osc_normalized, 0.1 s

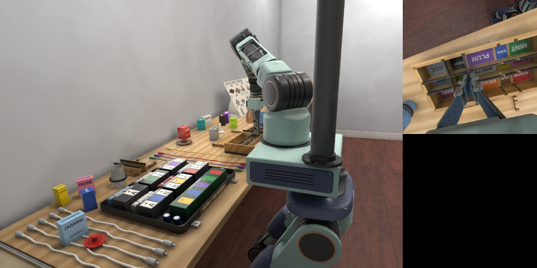R 290 -567 828, 0 -1 -100, 9 100 0, 3. Base. Camera -122 798 1235, 46 -84 -28, -88 -46 -7

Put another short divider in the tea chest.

[0.000, 0.000, -0.021, 0.000, 0.000, 0.000, 1.00, 0.000, 0.000, 0.000]
